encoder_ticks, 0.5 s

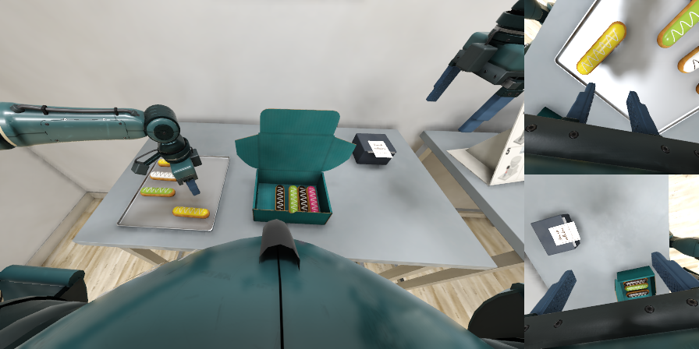R joints 125 57 -111 85 107 -100 -65, 479 -371 324, 0 0 -100, -100 0 0, 110. L joints 99 55 -112 115 88 -74 1, 403 232 101, 0 -1 -100, 86 52 -1, 46. Torso joints 447. Base. Head 4 50. Camera 106 6 520, 64 4 -77, 7 -100 0
3468,2700,785,3010,3266,906,1312,110,3169,2675,768,3362,3053,1211,2055,46,447,0,0,2048,2093,2618

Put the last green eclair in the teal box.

3466,2700,784,3011,3265,909,1312,110,3155,2838,749,3250,3052,1222,1503,46,449,0,0,2048,2093,2617
